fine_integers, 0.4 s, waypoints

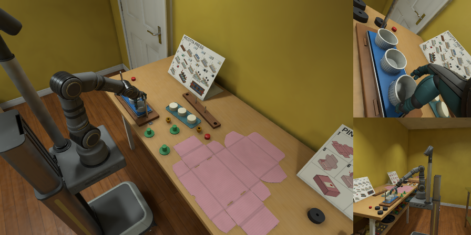R 407 154 962, 1 -1 -100, 87 50 1, 71, tips 13 -3 104, 20 82 105, 6 81 105. Base. Camera 42 -739 1780, 41 58 -71, 82 -58 0
40747,15435,96180,15628,27072,-17,7148,1258,-254,10439,1991,8172,10545,550,8135,10529,0,0,0

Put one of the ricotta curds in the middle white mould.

42649,16499,111911,17036,26185,-3,7902,1265,-680,10435,1986,8511,10541,547,8520,10522,17,-1,0
